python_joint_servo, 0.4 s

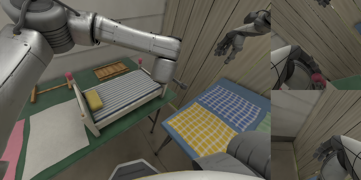R joints 122 118 -100 112 -93 78 -143, 459 -501 294, 0 0 -100, 94 -35 0, 59, tips 12 13 134, 25 89 136, 7 89 136, -11 89 131. L joints 112 14 -84 97 -133 61 -97, 505 -282 165, 34 -16 -93, -67 65 -36, 20, tips 16 -32 134, 25 -66 136, 7 -70 135, -11 -63 131. Torso joints 567. Base. Head -12 46. Camera 131 -20 507, 68 -14 -72, -21 -98 0
right.servo_j([2.122, 2.062, -1.739, 1.953, -1.614, 1.362, -2.489])
right.gripper.move(0.059)
right.move_thumb(0.012, 0.013, 0.134)
right.move_index(0.025, 0.089, 0.136)
right.move_middle(0.007, 0.089, 0.136)
right.move_ring(-0.011, 0.089, 0.131)
left.servo_j([1.962, 0.242, -1.462, 1.698, -2.317, 1.060, -1.694])
left.gripper.move(0.020)
left.move_thumb(0.016, -0.032, 0.134)
left.move_index(0.025, -0.066, 0.136)
left.move_middle(0.007, -0.070, 0.135)
left.move_ring(-0.011, -0.063, 0.131)
torso.move(0.567)
base.move(0.000, 0.000, 0.000)
head.move(-0.208, 0.802)

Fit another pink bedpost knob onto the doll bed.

right.servo_j([2.122, 2.061, -1.739, 1.952, -1.614, 1.362, -2.489])
right.move_thumb(0.013, 0.013, 0.134)
left.servo_j([1.961, 0.241, -1.464, 1.698, -2.317, 1.060, -1.695])
left.move_thumb(0.016, -0.031, 0.134)
left.move_index(0.024, -0.067, 0.135)
head.move(-0.207, 0.802)
